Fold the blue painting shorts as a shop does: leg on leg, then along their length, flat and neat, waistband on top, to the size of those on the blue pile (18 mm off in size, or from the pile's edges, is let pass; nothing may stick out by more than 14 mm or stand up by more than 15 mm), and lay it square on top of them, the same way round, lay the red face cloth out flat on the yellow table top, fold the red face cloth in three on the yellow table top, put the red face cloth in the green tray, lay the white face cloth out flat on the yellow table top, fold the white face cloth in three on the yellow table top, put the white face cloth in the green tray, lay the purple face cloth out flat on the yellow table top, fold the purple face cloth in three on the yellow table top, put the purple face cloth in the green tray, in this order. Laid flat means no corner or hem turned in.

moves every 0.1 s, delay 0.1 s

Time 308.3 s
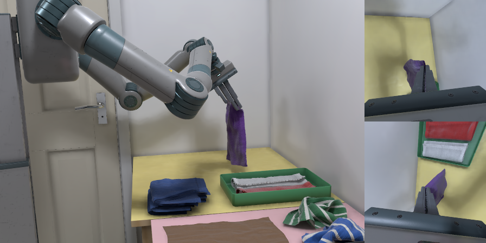C510 R552558641550583525415553493003e501534548 L547558692553585505585447507004e442548702

L498499500
hold
hold
hold
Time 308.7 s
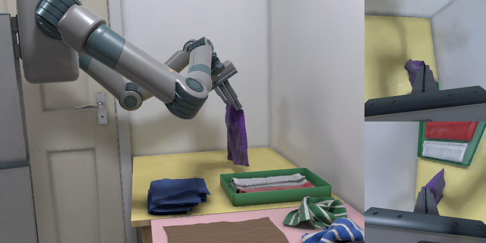C510 R552558641550583525415553493003e501534548 L547558692553585505585447507004e442548702

hold
hold
hold
hold
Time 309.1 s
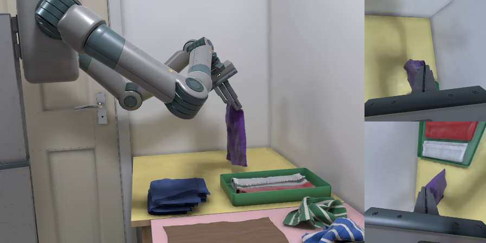C510 R552558641550583525415553493003e501534548 L547558692553585505585447507004e442548702

hold
hold
hold
hold
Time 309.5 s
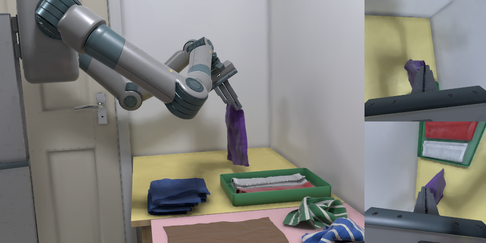C510 R552558641550583525415553493003e501534548 L547558692553585505585447507004e442548702

hold
hold
hold
hold
